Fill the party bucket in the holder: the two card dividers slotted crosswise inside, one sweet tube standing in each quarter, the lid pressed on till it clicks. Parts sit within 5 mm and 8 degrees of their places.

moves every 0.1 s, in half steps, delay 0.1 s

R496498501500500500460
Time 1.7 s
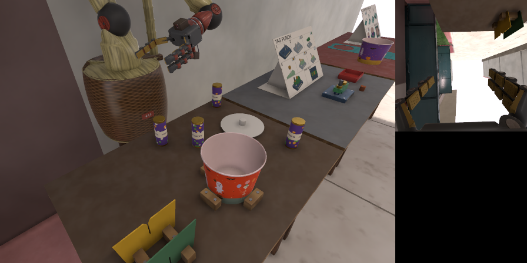C537 R465555400436530429574498433132e436467481

R496502491504500497460
R497506474507500493460
R499516449514502485500
R500526427521502480500
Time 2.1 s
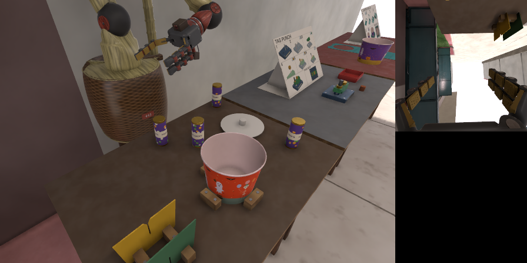C537 R465556397437534430574498432131e436467480

R501534410526500475460
R504534404527500471460
R502536404529500470460
R504538404529500470460
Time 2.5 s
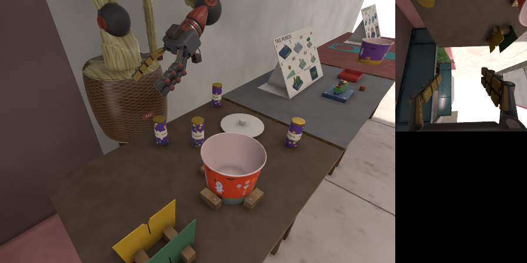C537 R466563379443556440572499431099e436466474

R504540402527498471460
R504540402527498471460
R502540404527500471500
R502540404527500471500
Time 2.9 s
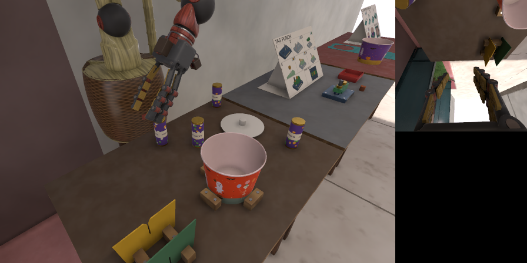C537 R467572359455576453571499430062e439466462

R504542404527500471500
R504542404527500471500
R505544406527500471500
R503546406527500471500
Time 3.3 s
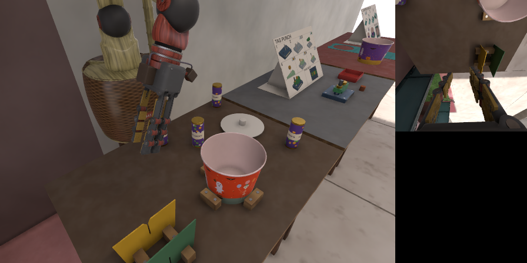C537 R468581339471591471570500429045e441471444

R503546410527500471500
R504544412525500471500
R505540420522500474500
R504536432518500478500
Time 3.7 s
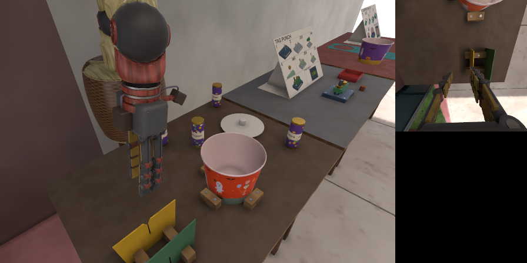C537 R469591321489599489570500428045e441482422

R503528451515500483500
R504518467510500486500
R503508483504500491500
hold
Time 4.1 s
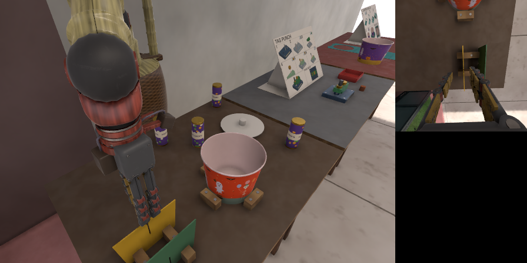C537 R469597310499600500570500428045e439494407

hold
hold
hold
hold
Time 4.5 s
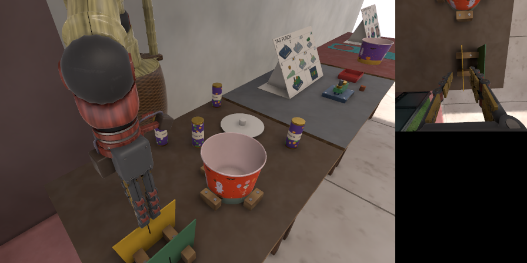C537 R469597310500600500570500428045e439495406

hold
R501494504
R501490506
hold
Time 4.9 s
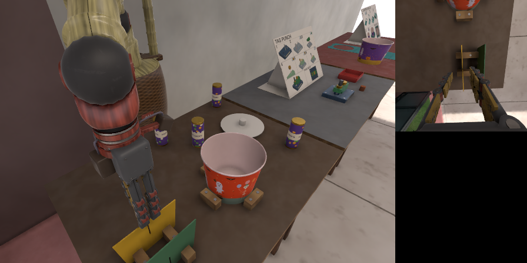C537 R469597310500600500570500428045e439495406

R501494504
hold
hold
R500508502500500500475
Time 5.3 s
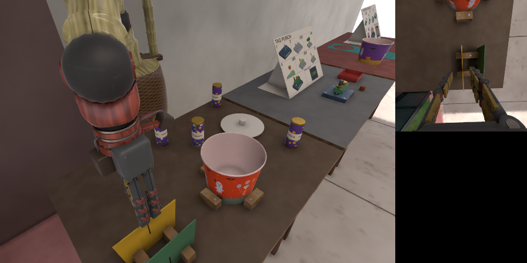C537 R469596310500600500570500428045e439494406

R502522500
R504542499
R504550497
R502552502
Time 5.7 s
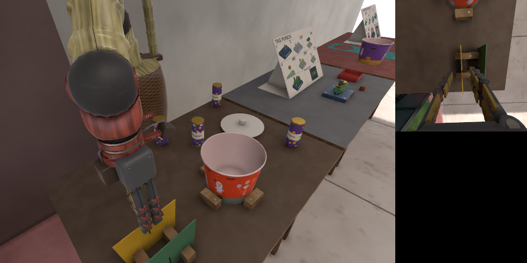C537 R470603309500600500570500428045e439497405

R500542502500500500460
R501530504500500500464
R501518504
R499508504
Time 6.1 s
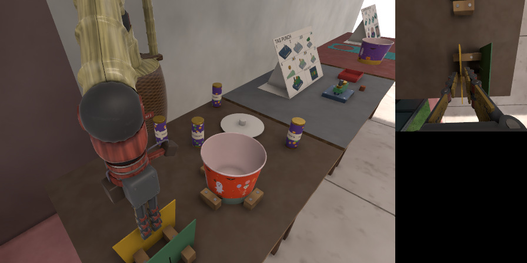C537 R470611309500600501570501428015e440503402

R499500504
hold
hold
R501478504
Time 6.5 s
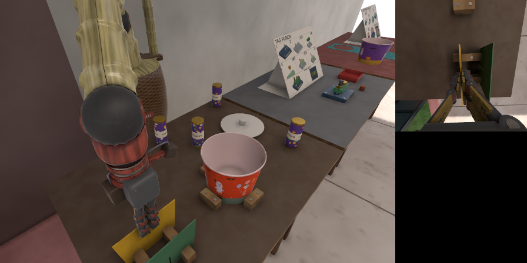C537 R470612309500600501570500428002e440503402

R501458504
R500430502
R499416504500498500500
R498410502500486500500
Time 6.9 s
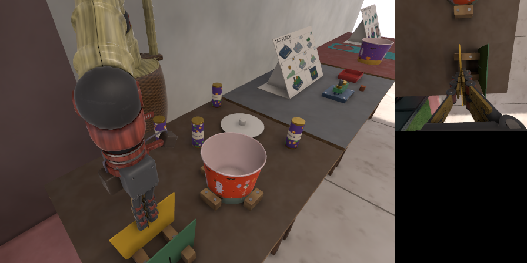C537 R470604309500600500570500428001e440499404

R500418502500472500500
R502422502500462502500
R505424505500460502500
R515430517502460500500
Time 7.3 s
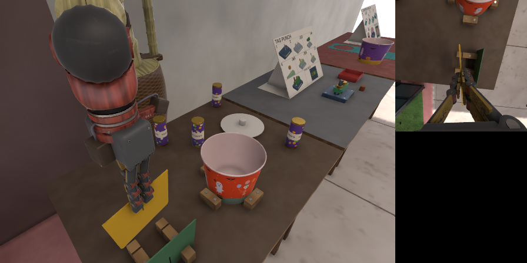C537 R470587309500600500583500444001e439492406

R530440529502460500500
R544454539500460500500
R552468547500462500500
R554478551500462500500
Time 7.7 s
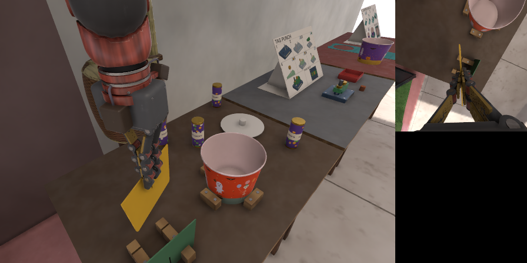C537 R477577315500600500595500469001e441485411

R556480551502460500500
R556484551502460500500
R557488552502460498500
R557492552500460498500
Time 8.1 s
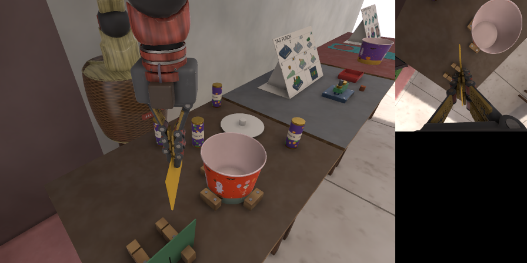C537 R488574324499600500600501496001e445480417

R557494552500460498500
R556496551500462500500
R556496551500462500500
R556496551500460500500
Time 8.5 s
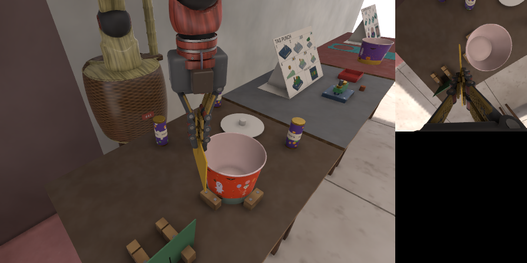C537 R500574334500600500597500524001e449477423

R556498551502460500500
R556498551502462498500
R554498551502462498500
R552496549500462498500
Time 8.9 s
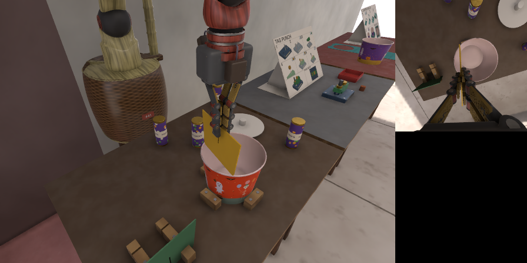C537 R512574344500600500587500549001e454476427

R547496544500464500500
R537496534500472500500
R524496522502482500500
R510496510502492498500
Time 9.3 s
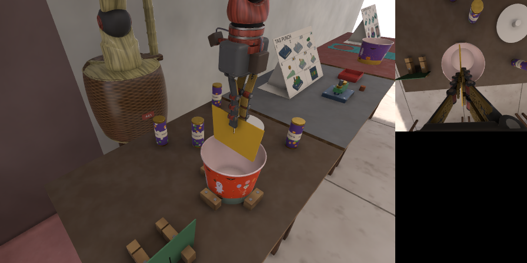C537 R521574352499600500574501568001e459475432

R501496504
hold
hold
hold
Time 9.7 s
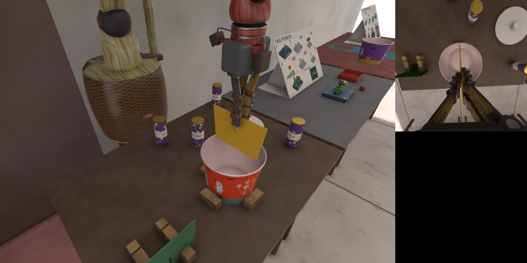C537 R522574353500600500572499569001e459475432

hold
hold
R494498499
hold
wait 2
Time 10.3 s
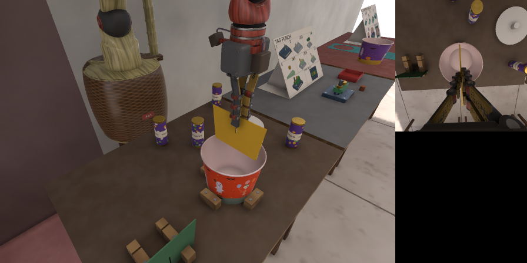C537 R522574353500600500572499569001e459475432

R494512503
R493530505498500500500
R493556505
R495570505
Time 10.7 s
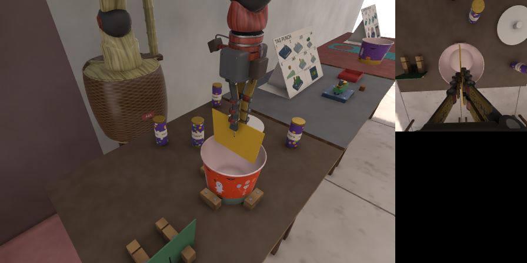C537 R522578353500600500572500569001e459476432

R495584505
R496584503
R498576500
R496570501
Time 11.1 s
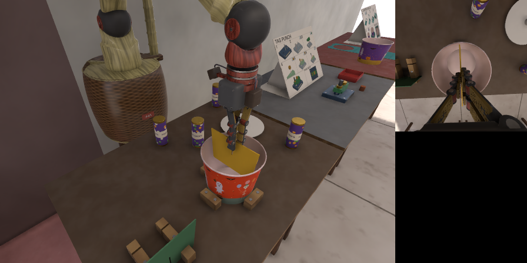C537 R521595354500600500572500569001e461481429

R496558501
R496548503
R496534503
R496524503500500498514
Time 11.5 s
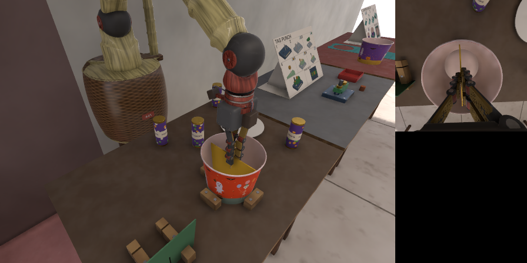C537 R521608354500600500572500569001e463487427

R498512500
R498502500500500500500
hold
hold
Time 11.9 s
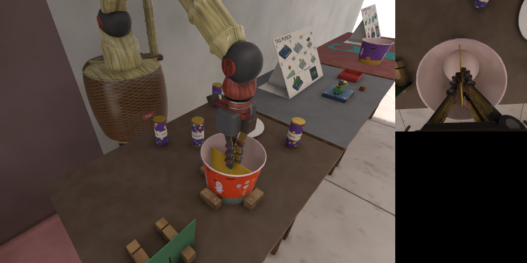C537 R521610354500600500572500569002e464489426

hold
hold
hold
hold
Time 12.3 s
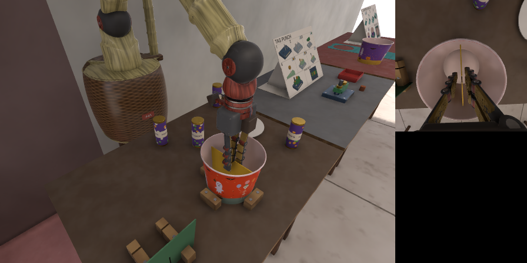C537 R521610354500600500572500569020e464489426

hold
R496478501
R498458500
R498432498
R496422501500502500503
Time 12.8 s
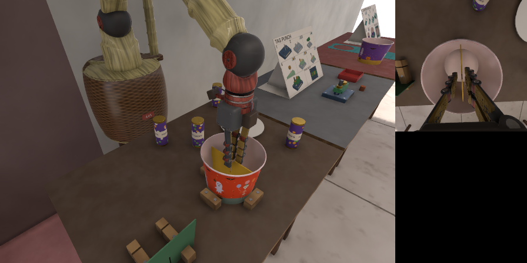C537 R521605354500600500572500569020e463487427

R495420497500510500503
R493432493500520500503
R484454479500530500503
R475472464502538500500
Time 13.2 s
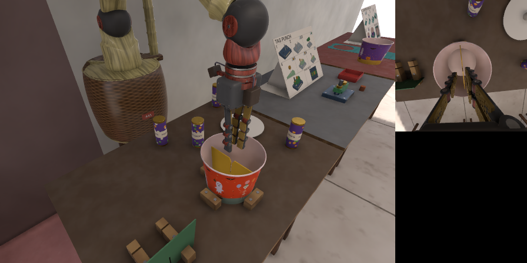C537 R521591353500600499578500562023e461480429

R467488453502540500500
R466498451500540500500
R464502452500540500500
R467502453500540500500
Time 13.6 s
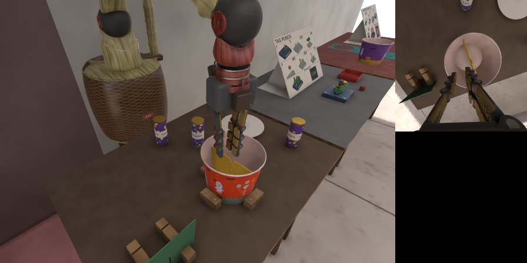C537 R515590344500600500592500538023e458481425

R466500451498540500500
R467504453498540500500
R466500451498540500500
R465504454500540500500
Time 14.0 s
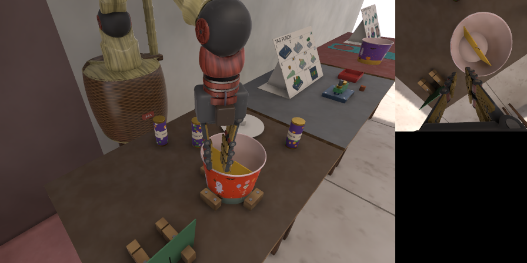C537 R508590333500600500599500511023e456485419

R467502453500540500500
R467502453500540500500
R469502453498540500500
R467504453498540500500
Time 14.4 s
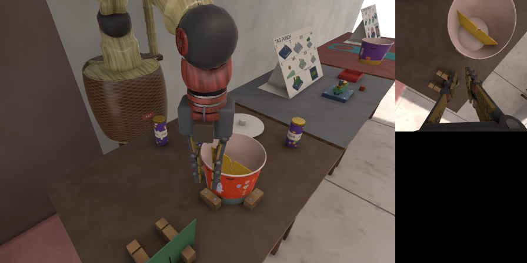C537 R502592323500600500598500482023e454489413

R467504455498540500500
R467506453500540500500
R469506455500538500500
R469506453498538500500
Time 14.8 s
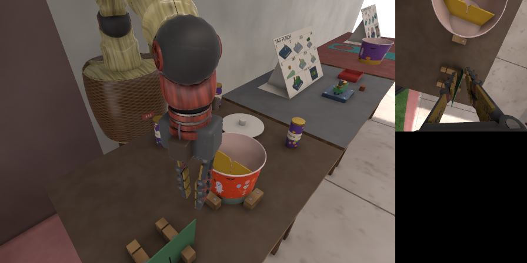C537 R495593314500600500590500455023e452495407

R467506455498540500500
R470506459498538500500
R475504466498532500500
R483502477498522500500
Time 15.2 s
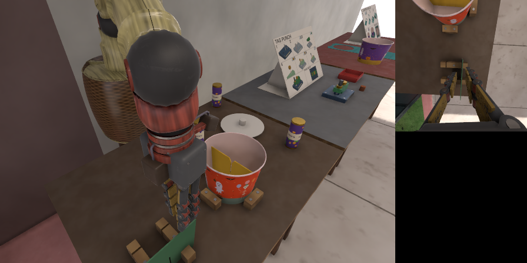C537 R489595304500600500575500433023e450502400

R490498490500512500500
Re501548494
hold
hold
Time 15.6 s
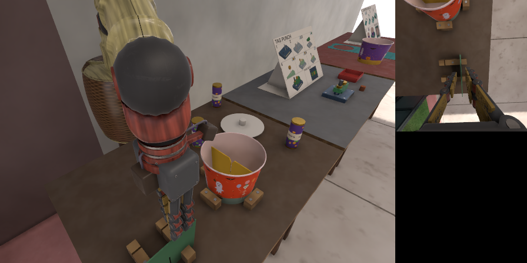C537 R487596301500600500569500428023e449506398

hold
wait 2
R501496506
R503496507
hold
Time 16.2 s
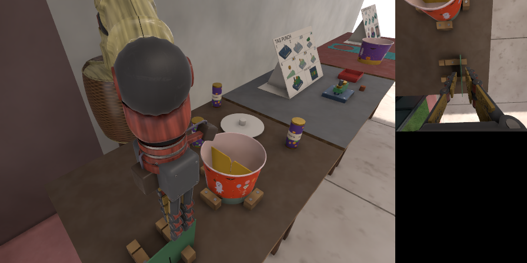C537 R487596301500600500569500428023e449506398

Re506528497
Re503528495
hold
R499502504500500500497
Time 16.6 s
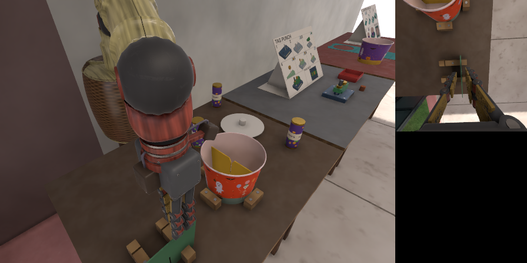C537 R488596302500600500569500428023e449507398

R499516504
R501532504
R501546504
R501552504498500500500
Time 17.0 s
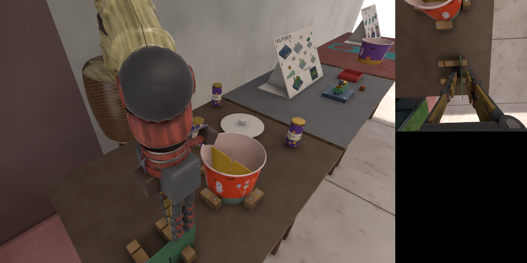C537 R488599302500600500569500428021e449509398

R499550506
R501536504498500500480
R501524504
R501514504
